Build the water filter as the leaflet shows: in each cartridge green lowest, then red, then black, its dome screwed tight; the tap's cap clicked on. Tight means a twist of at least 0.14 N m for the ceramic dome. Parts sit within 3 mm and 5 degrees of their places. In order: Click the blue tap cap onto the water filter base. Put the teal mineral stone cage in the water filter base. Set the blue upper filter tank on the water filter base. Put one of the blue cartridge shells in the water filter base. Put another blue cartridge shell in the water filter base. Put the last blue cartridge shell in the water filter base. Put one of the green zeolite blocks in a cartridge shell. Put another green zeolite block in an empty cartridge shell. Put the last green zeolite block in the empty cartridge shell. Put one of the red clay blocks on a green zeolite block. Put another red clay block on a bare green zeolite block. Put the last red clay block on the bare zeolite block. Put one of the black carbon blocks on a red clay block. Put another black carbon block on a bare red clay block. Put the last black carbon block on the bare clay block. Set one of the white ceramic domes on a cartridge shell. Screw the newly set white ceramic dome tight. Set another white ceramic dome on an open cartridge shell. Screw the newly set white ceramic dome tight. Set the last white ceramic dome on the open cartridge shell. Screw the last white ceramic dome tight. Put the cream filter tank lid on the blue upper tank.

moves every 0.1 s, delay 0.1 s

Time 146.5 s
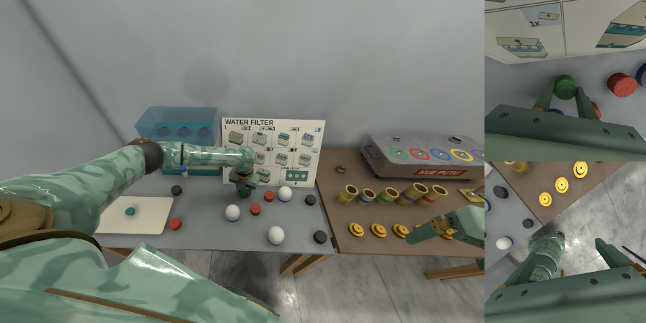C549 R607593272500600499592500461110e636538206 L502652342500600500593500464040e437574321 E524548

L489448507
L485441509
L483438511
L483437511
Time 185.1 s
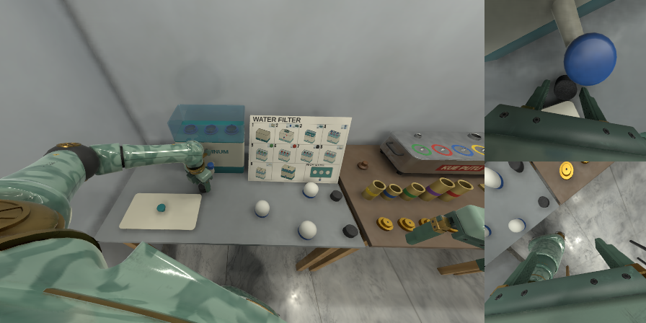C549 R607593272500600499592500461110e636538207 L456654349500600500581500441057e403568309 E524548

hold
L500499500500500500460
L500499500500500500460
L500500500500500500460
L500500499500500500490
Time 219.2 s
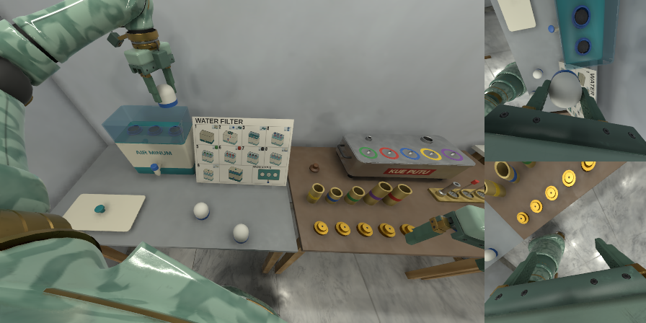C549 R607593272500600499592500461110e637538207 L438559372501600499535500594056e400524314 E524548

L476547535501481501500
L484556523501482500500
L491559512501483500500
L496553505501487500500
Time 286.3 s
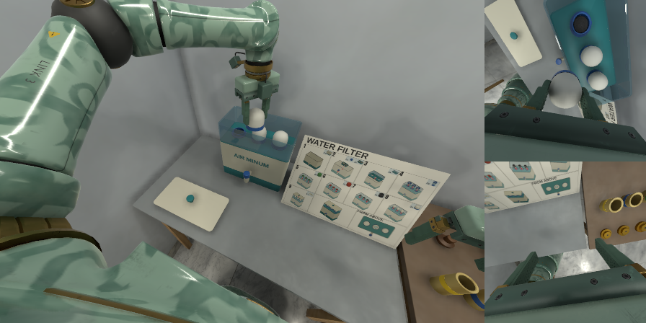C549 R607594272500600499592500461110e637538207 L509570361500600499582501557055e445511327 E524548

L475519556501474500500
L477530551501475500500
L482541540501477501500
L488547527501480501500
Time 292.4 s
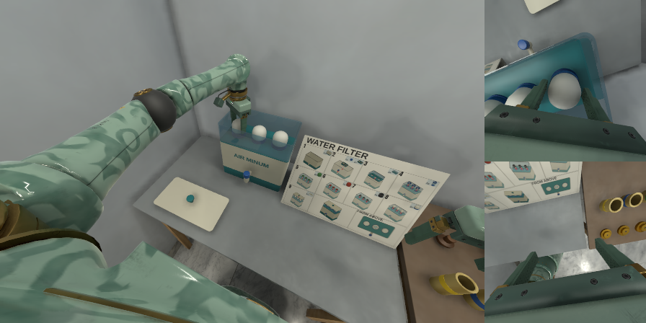C549 R607594273500600499592500461110e636538207 L495600388500600500441500581066e452546330 E524548

L500500499500448500500
L499499499499447500500
L500499499499447499500
L500500500500447500500
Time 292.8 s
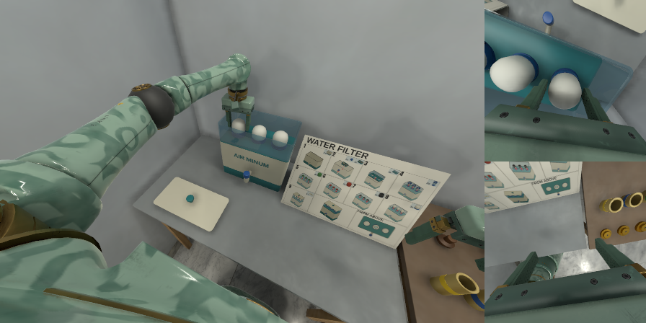C549 R607594272500600499592500461110e636538207 L495600387499600500402500520066e451544330 E524548

L500500500500447500500
L500499499499447500500e500493500
L500499499499447500500
L500499500500447500500
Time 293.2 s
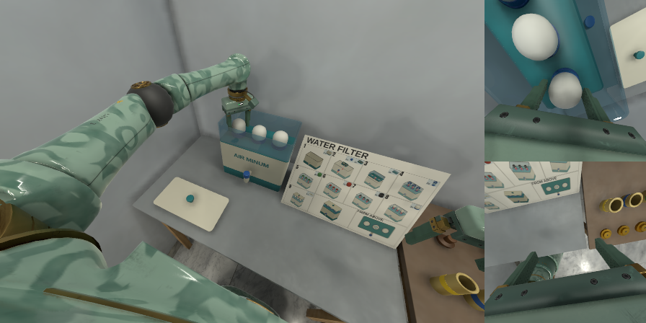C549 R607594272500600499592500461110e636538207 L495600387500600500416500446066e451543330 E524548

L500500499500447500500
L499500499499447500500
L500500500499447499500
L500499500500446500500e500492500
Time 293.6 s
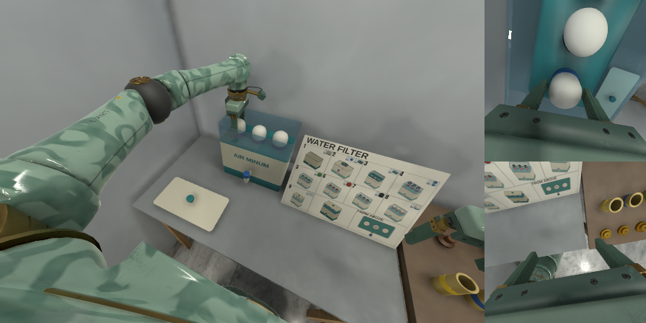C549 R607594272500600499592500461110e636538207 L495600387500600500476500403066e451541331 E524548

L500499499500446500500
L499499499499447500500
L500500499499447499500
L500500500499447500500
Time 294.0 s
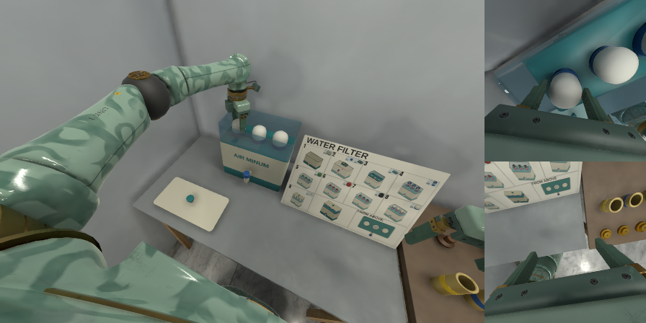C549 R607594272500600499592500461110e636538207 L495600387500600500551500414066e450538331 E524548

L500500500500447500500e501492500
L500499500500447500500
L499499499499446500500
L500499499499447499500
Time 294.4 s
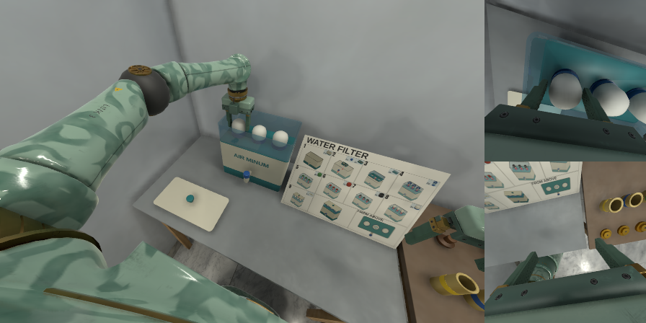C549 R607594272500600499592500461110e636538207 L495600388500600501596500473066e451536331 E524548

L500500500500451500500
L499500499500468500500
hold
L499499500
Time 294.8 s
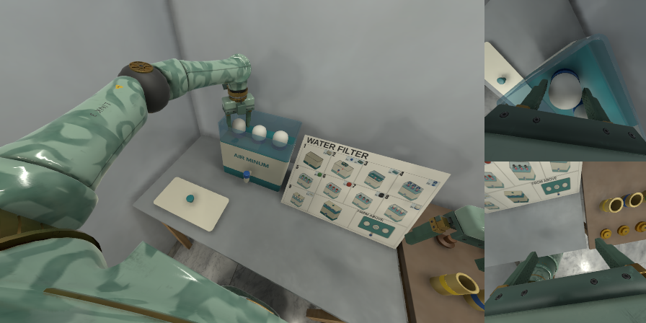C549 R607594272500600499592500461110e636538207 L495600387500600500593500537066e451534331 E524548

L500499500500500500500
hold
hold
L500500500500501500460
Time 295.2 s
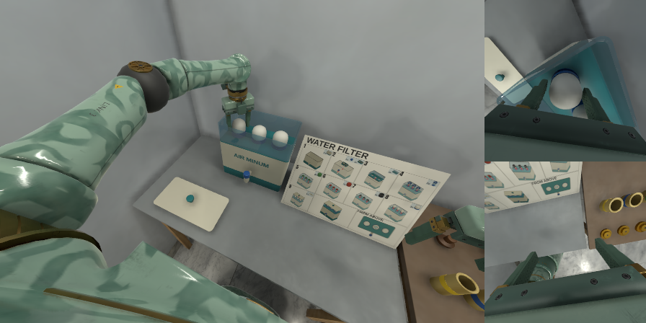C549 R607594272500600499592500461110e636538207 L495600387500600500592500539066e451534331 E524548

L500500500500500500460
L500500499500500500460
L499499499500500500490
L499500499500501500490
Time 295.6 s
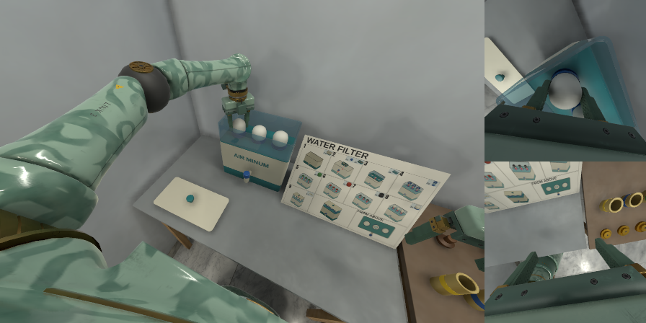C549 R607594272500600499592500461110e636538207 L495600387500600500592500539056e452534331 E524548

L499503499500508500490
L500507500500518500500
L500507500500534500500e501505499
L499507500501548500500e498505501
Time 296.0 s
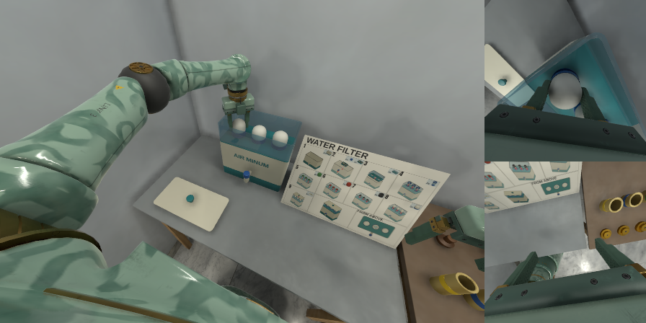C549 R607594272500600499592500461110e636538207 L495600388500600500596500527056e452535331 E524548

L499507500501556500500e495507500
L499507500500558500500e498510500
L499507500500558500500e499510500
L499507500500558500500e498509499
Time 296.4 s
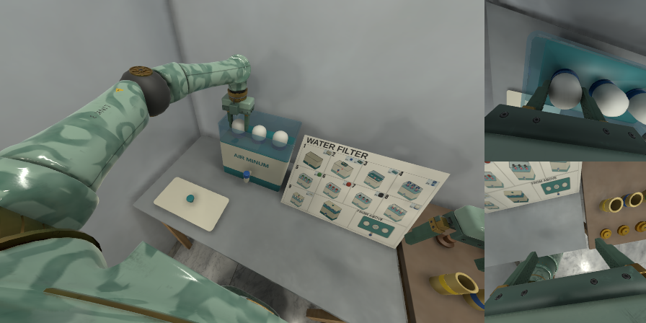C549 R607594273500600499592500461110e636538207 L496600388500600500590500456056e451537331 E524548

L499507500500558500500e499509499
L499507500501557500500e499509500
L499507500501557500500e499509500
L499507500501558500500e499508500
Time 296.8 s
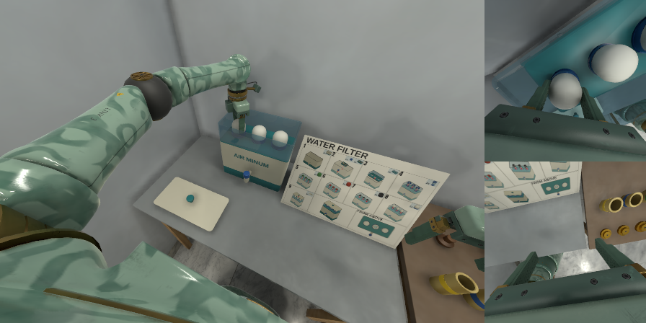C549 R607594273500600499592500461110e636538207 L496600388501600500528499404056e451539331 E524548

L499507500501558500500
L499507500501558500500
L499507500501558500500
L499507501502558500500
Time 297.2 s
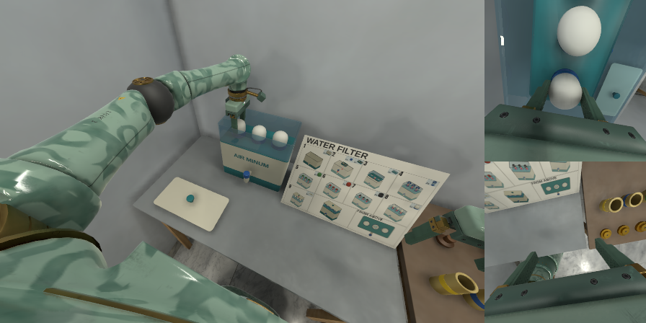C549 R607594273500600499592500461110e636538207 L496601388500600499449499414056e452542331 E524548

L499507501502557500500
L499507501501558500500e498506499
L499507501501558499500e497505500
L499507501501557499500e496506500
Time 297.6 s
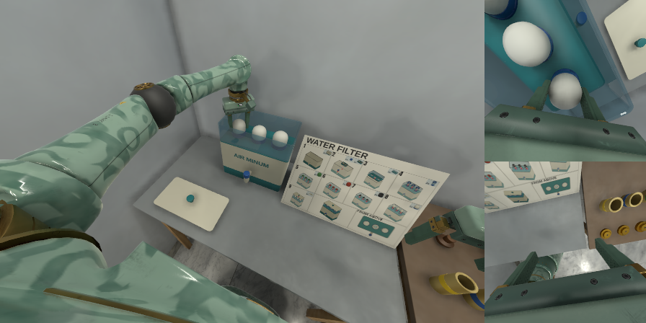C549 R607594273500600499592500461110e636538207 L496601388499600499405499469056e452544331 E524548

L499507501501557500500
L499507501500558500500
L499507501500558500500
L499507501501554500500
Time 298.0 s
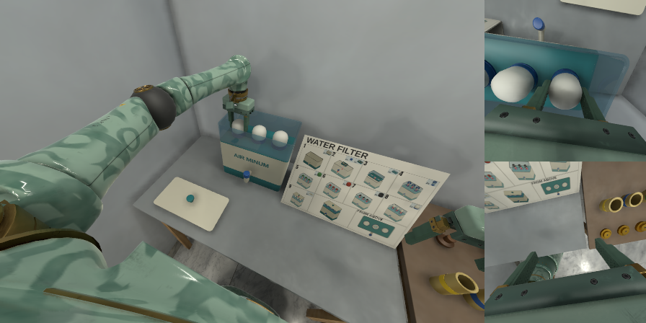C549 R607594273500600499592500461110e637538207 L496601388499600500418500557056e452545331 E524548

L499507501501535500500
hold
hold
L499507500500500500500
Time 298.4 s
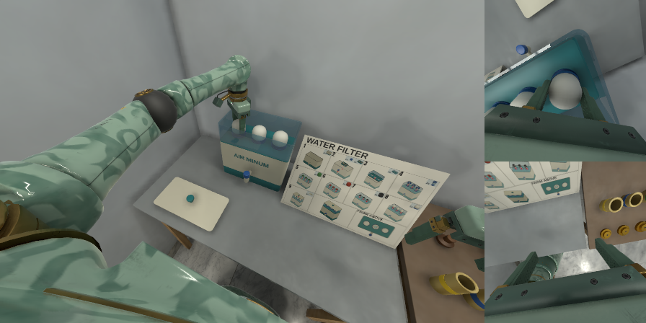C549 R607594273500600499592500461110e636538207 L495601388499600500457500590056e452547330 E524548

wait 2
L499503500500500500510
L499501500
L500498501
L500497500501497500500
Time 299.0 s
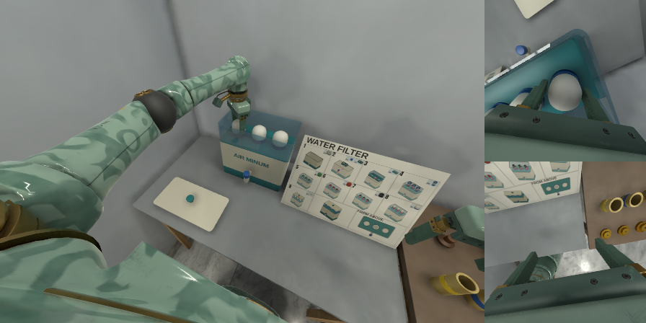C549 R607594272500600499592500461110e636538206 L495601387499600500457500590066e451547330 E524548

L500498499500479500500
L500500499500459500500e498494501
L500500500500448499500
L499499500500446499500
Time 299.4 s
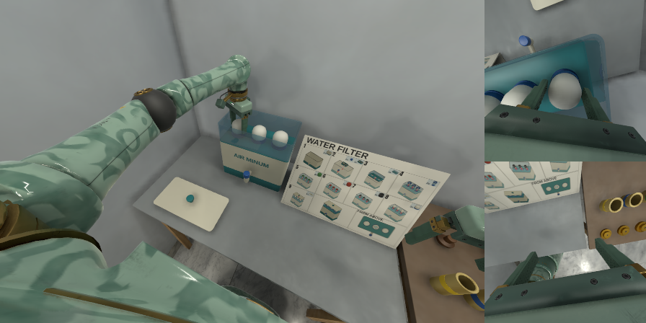C549 R607594272500600499592500461110e636538207 L495601387499600500433500574066e451546330 E524548

L499499499499446500500
L500500499499446500500
L501500500499446500500
L500500500500446500500
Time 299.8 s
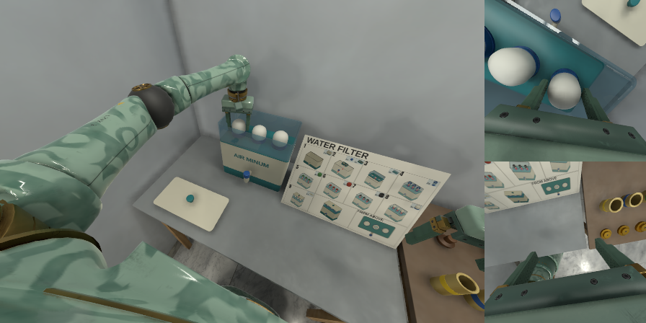C549 R607594272500600499592500461110e637538207 L495601387499600500401500515066e451544330 E524548

L500499499500446500500e499493500
L499499499499446500500
L500499499499446500500
L500501499499447500500
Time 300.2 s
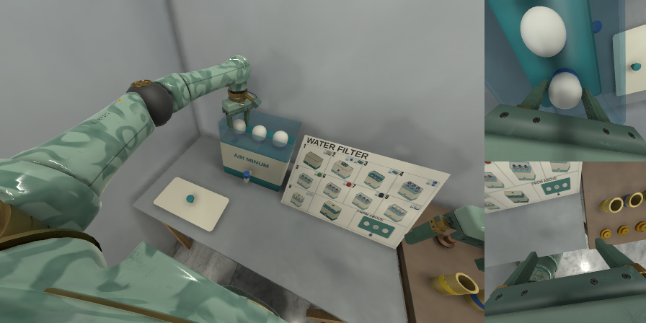C549 R607594272500600499592500461110e637538207 L495601388500600500426500433066e451542331 E524548

L500500500500446500500
L499499500500446500500e499493501
L500499499500446500500
L500499499499446499500
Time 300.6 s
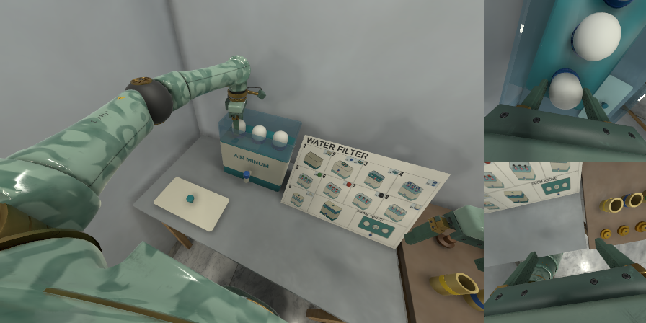C549 R607594272500600499592500461110e637538207 L495601387500600500493500400066e451541331 E524548

L500500500499446499500
L500500500499446500500
L500499499500446500500e500492501
L500499499500446500500
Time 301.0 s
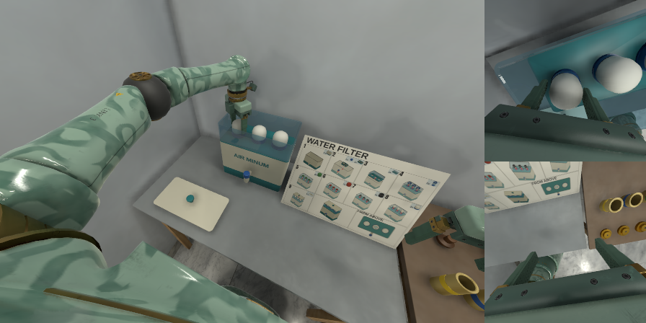C549 R607594272500600499592500461110e637538207 L495601388500600500565500424066e451539331 E524548

L499499500499446500500
L500500499499446500500
L500500499500446500500e502492500
L500499500500450500500
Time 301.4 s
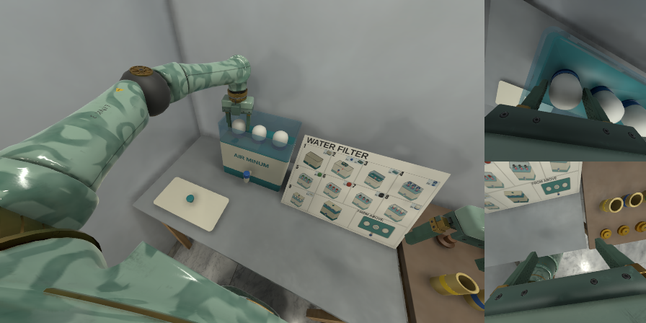C549 R607594272500600499592500461110e636538207 L495601387500600500600500492066e451536331 E524548

L499499500500468499500
hold
L499500500500498500500
L500499499
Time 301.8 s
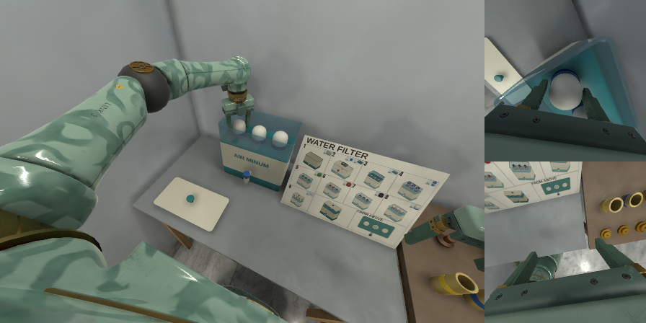C549 R607594272500600499592500461110e636538207 L495601388500600501592499539066e451534331 E524548

hold
hold
L500500500500500500460
L500500500500500500460
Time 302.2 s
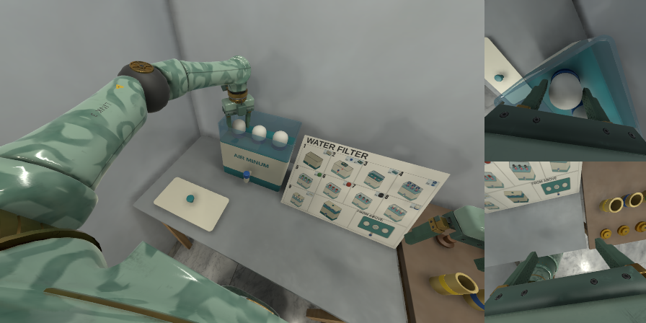C549 R607594272500600499592500461110e636538207 L495601387500600501592500539066e451534331 E524548

L500500500500500500490
L500500500500500500490
L500500500500501500490
L500504499500508500500
L500507499500518500500
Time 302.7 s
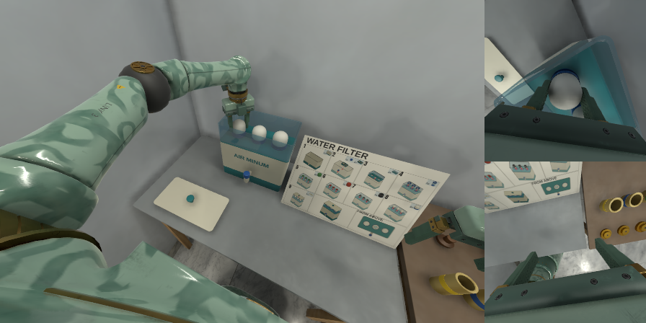C549 R607594273500600499592500461110e637538207 L495601388500600501593500538056e452534331 E524548

L499508499500534500500
L499508500500548500500
L499508500500556500500
L499508500501558500500e497507501
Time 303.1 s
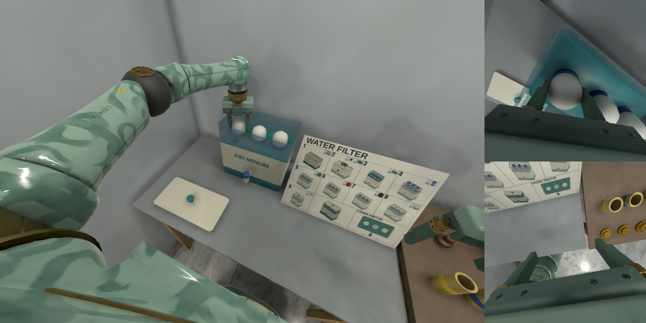C549 R607594273500600499592500461110e636538207 L496601388500600500600500496056e452537331 E524548

L499508500501558500500e498506501
L499508500500558500500e499508500
L499508500500558500500e499509499
L499508500501558500500
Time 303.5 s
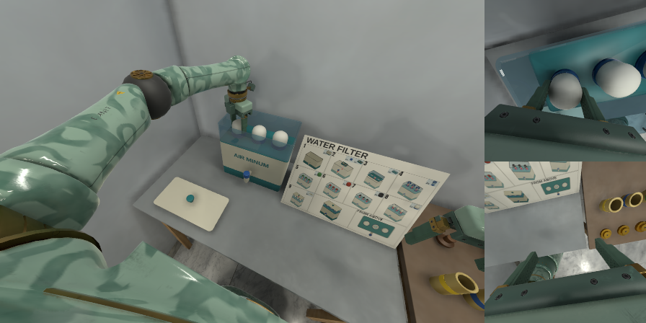C549 R607594273500600499592500461110e636538207 L496601388501600500557499418056e451538331 E524548

L499508500501558500500
L499508500501558501500
L499507500501558501500
L499507500501558500500
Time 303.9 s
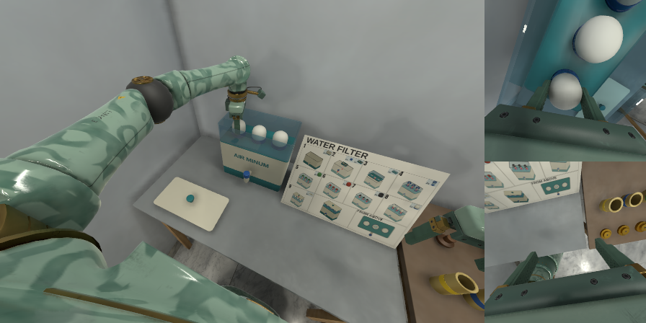C549 R607594273500600499592500461110e636538207 L496601388500600499478499403056e451541331 E524548

L499507500501557500500e498506499
L499507500502557500500e498505501
L499507500501558500500e498506499
L499507500501558500500
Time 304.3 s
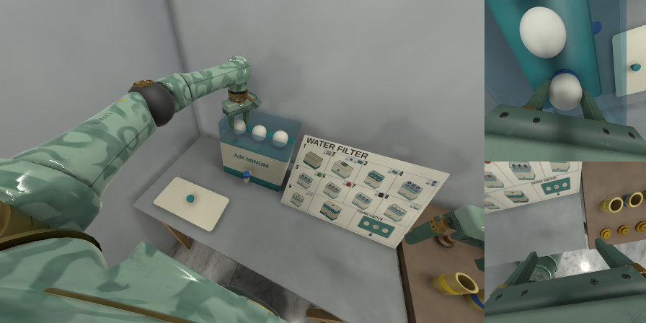C549 R607594273500600499592500461110e636538207 L496601388500600499414499450056e452543331 E524548

L499507501501558500500
L499507501501558499500
L499507501501558499500
L499507501501558499500
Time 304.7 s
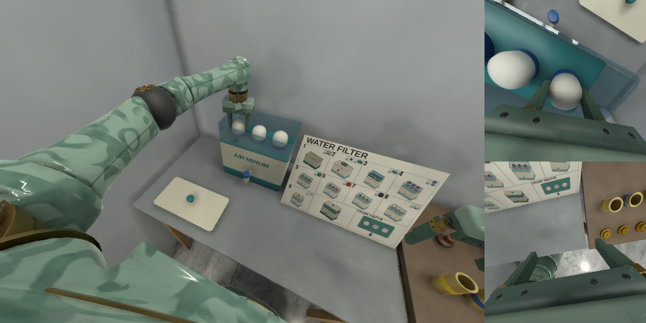C549 R607594273500600499592500461110e636538207 L495602388499600499404499529056e452545331 E524548

L499507500501558499500e496506500
L499507500501554500500e497504500
L499507500500535500500
hold
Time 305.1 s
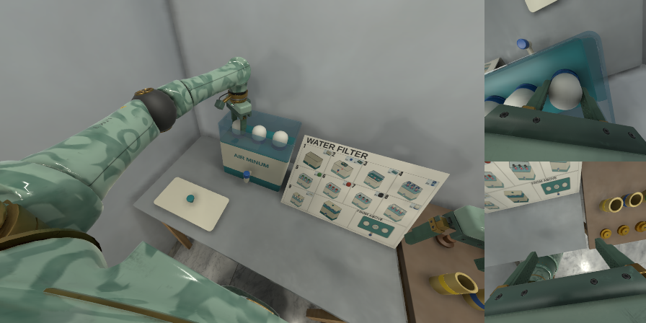C549 R607594273500600499592500461110e637538207 L496602388500600500452500588056e452546330 E524548

hold
hold
L499504500500500500510
L499501500
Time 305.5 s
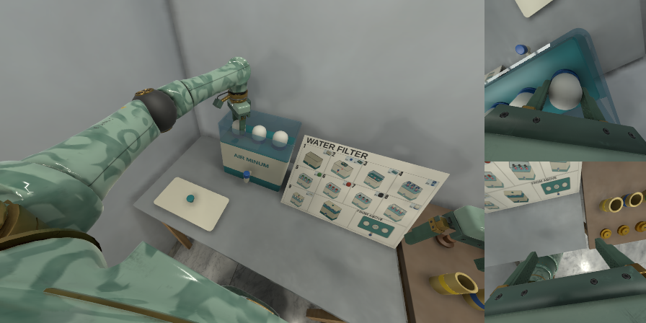C549 R607594273500600499592500461110e636538207 L496602388500600500456500590060e452547330 E524548

hold
L500497500500497500500
L500498499500479500500
L500499500500459500500
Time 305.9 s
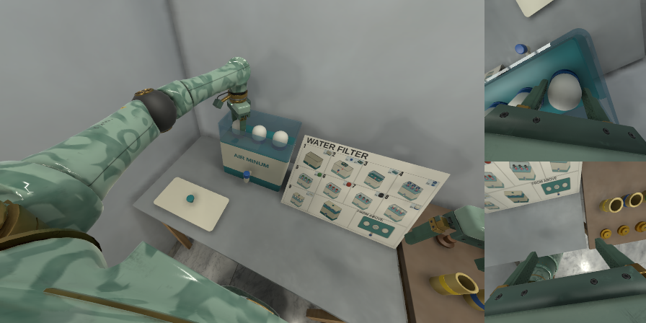C549 R607594273500600499592500461110e637538207 L495602388499600500452500588066e452547330 E524548

L499500500500448500500
L499499500500446500500
L500499499500445500500
L500500499499446500500e499493500
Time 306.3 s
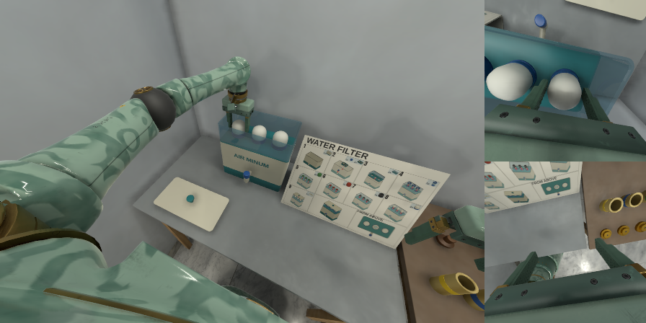C549 R607594272500600499592500461110e637538207 L495602388499600500406499533066e451546330 E524548

L500500499499446499500
L499499500500446500500
L500500500500446500500
L500500499499446500500
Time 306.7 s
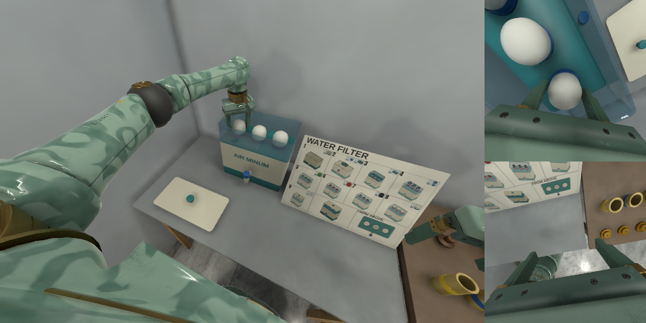C549 R607594272500600499592500461110e637538207 L495602387500600500410500457066e451543330 E524548

L500499499499446500500
L500499500499446500500e500493499
L500500500500446500500
L500500499500445500500
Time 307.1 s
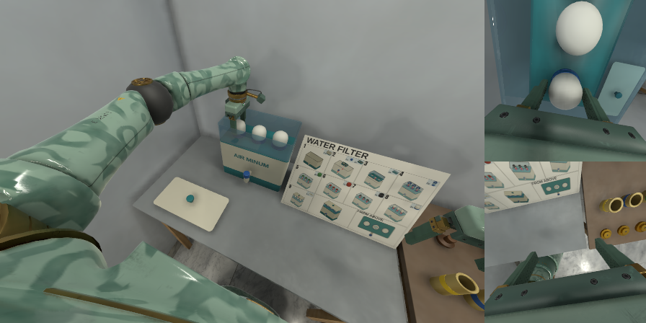C549 R607594272500600499592500461110e636538207 L495602388500600500466500406066e451542331 E524548

L500499499499446500500
L500499500499446499500
L500500500500446500500e500493500
L499500499500446500500
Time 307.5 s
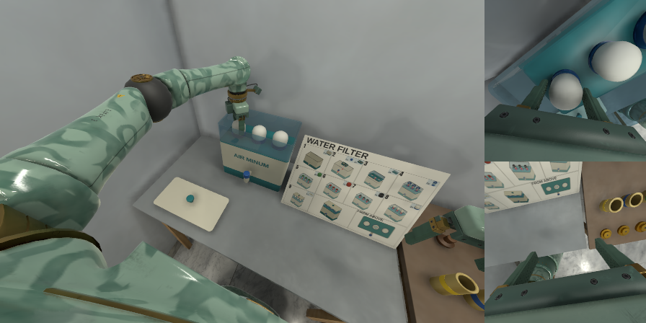C549 R607594272500600499592500461110e636538207 L495602388501600500542500409066e451540331 E524548

L500499499499446500500
L500499499499446499500
L500499500499447500500
L499500500500446500500e502492500
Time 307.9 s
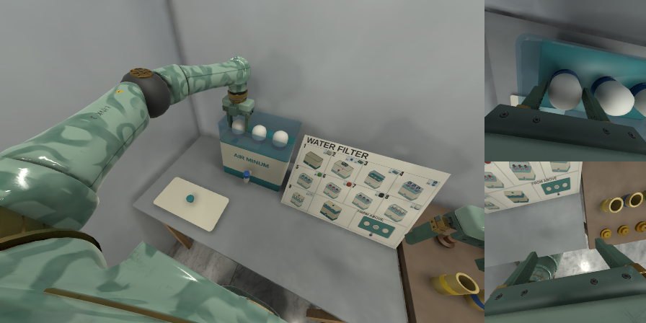C549 R607594272500600499592500461110e636538207 L496602387500600500590500456066e451537331 E524548

L500500499500445500500
L499499499500449500500
L499500499499467500500
hold
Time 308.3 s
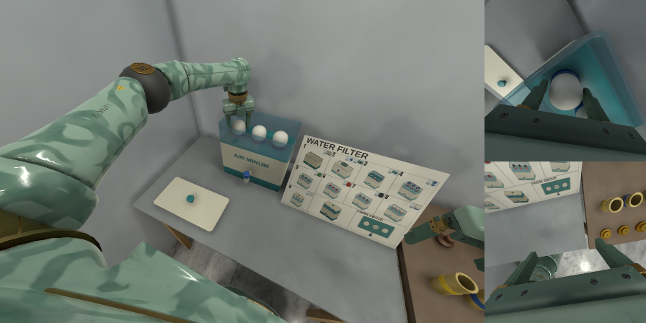C549 R607594273500600499592500461110e636538207 L495602387500600500593500537066e452535331 E524548

hold
hold
L500499500500500500460
L500499500500500500460
L500500500500500500460
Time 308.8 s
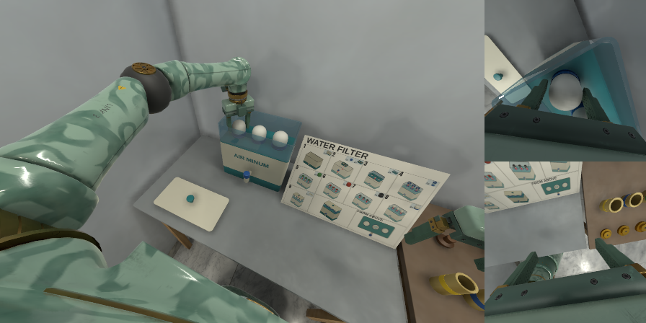C549 R607594272500600499592500461110e637538207 L495602388500600500591500541066e452535331 E524548

L500500499
hold
L500499499500500500460
L500500499500502499490
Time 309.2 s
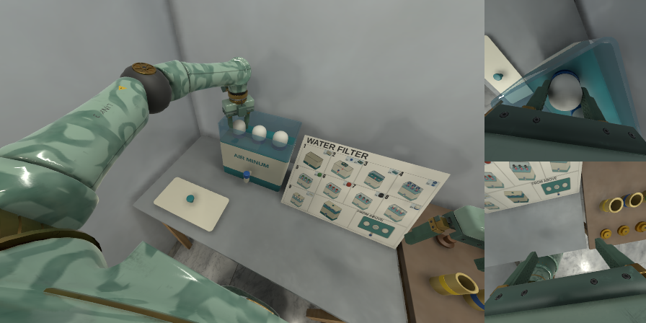C549 R607594272500600499592500461110e637538207 L495602388500600500591500541056e452535331 E524548

L500505499500508499490
L500510500501517500490
L499511500501533500500
L499511500500549500500
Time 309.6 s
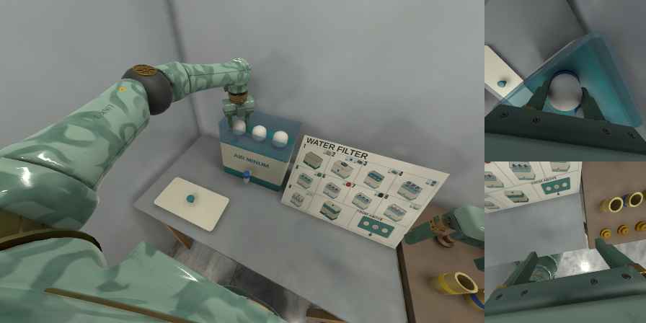C548 R607594273500600499592500461110e637538207 L496602388500600501597500525056e452536331 E524548

L499511500500556500500e498508501
L499511500500558500500
L499511500500558500500
L498511500500558500500
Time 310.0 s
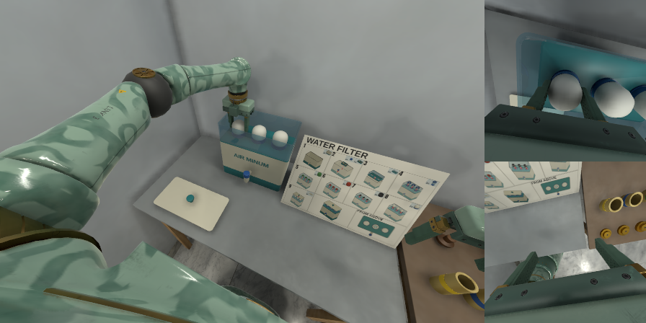C548 R607594273500600499592500461110e636538207 L496602388500600500586500449056e452537331 E524548

L498511500500558500500
L498511500500558500500
L498511500501558500500e499507501
L498510501501557500500
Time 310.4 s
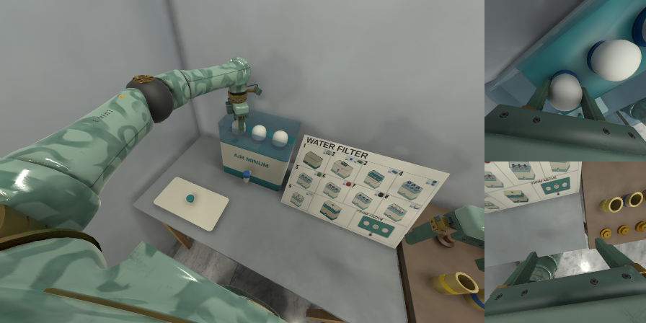C548 R607594273500600499592500461110e636538207 L496602388501600500521499402056e452540331 E524548

L498510501501558501500
L498510501501558501500
L498510501501558500500
L498510502501558500500
